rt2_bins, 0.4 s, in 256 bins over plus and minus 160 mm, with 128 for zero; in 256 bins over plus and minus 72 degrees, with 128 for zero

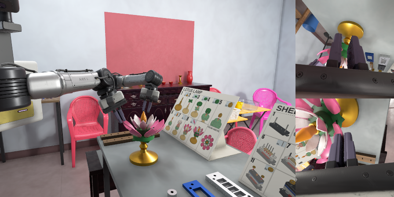R 486 200 967, 37 21 -91, -58 -71 -39, 4. L 481 440 954, -6 -44 -90, 92 32 -22, 14. Base. Camera 896 -409 1178, -42 89 -17, 90 43 0

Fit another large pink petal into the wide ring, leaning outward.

0 131 131 125 128 128 128 255 131 212 97 137 154 148 217 128 128 128
